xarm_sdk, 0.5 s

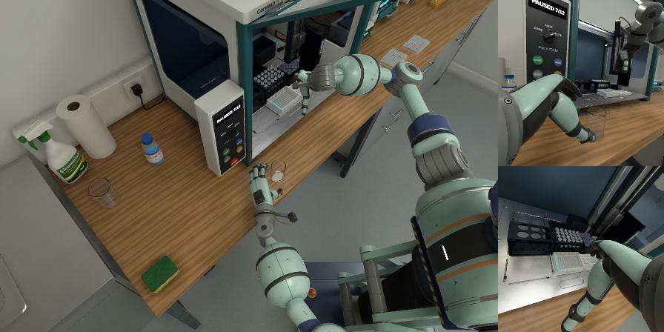R 390 -585 1048, 9 -4 -100, 10 -99 5, 96, tips 15 -31 111, 21 124 112, 4 125 113, -13 126 109. L 491 -303 955, -37 -72 -59, -54 68 -49, 80, tips 15 1 124, 21 -94 126, 4 -94 125, -12 -95 122. Camera 558 215 1826, 1 -55 -84, -100 -1 -1
right.set_servo_cartesian([390.0, -585.4, 1047.9, 177.3, -4.7, 5.8])
right.set_gripper_position(850)
right.move_thumb(15.1, -31.3, 111.4)
right.move_index(21.0, 124.1, 111.9)
right.move_middle(3.8, 124.8, 112.7)
right.move_ring(-12.7, 126.0, 109.2)
left.set_servo_cartesian([491.1, -302.9, 955.3, -140.1, -39.5, -169.9])
left.set_gripper_position(708)
left.move_thumb(15.1, 0.9, 124.2)
left.move_index(21.0, -94.3, 125.5)
left.move_middle(4.1, -93.8, 125.2)
left.move_ring(-12.4, -95.3, 121.5)

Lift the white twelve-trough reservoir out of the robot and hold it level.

right.set_servo_cartesian([400.1, -635.4, 1003.8, 178.0, -6.3, -15.7])
right.move_thumb(14.9, -31.4, 111.8)
right.move_index(21.0, 124.2, 111.8)
right.move_middle(3.8, 125.2, 113.0)
right.move_ring(-12.8, 125.9, 109.3)
left.set_servo_cartesian([492.3, -311.3, 942.4, -148.7, -57.3, -155.4])
left.set_gripper_position(711)
left.move_thumb(15.3, 1.2, 124.2)
left.move_index(21.0, -94.4, 125.0)
left.move_middle(4.0, -94.0, 125.3)
left.move_ring(-12.5, -95.1, 121.6)
